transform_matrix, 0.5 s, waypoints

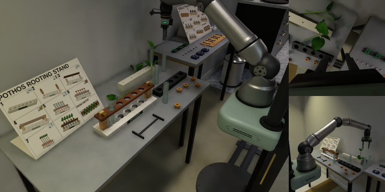R 670 -204 1030, 0 -1 -100, 46 -89 0, 52. Camera -62 992 1523, 49 -66 -57, -80 -60 0
matrix: 0.889 0.458 -0.002 0.670 0.458 -0.889 -0.006 -0.204 -0.004 0.004 -1.000 1.030; gripper: 0.052

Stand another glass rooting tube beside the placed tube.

matrix: 0.720 0.694 0.001 0.670 0.694 -0.720 -0.002 -0.213 -0.001 0.002 -1.000 0.939
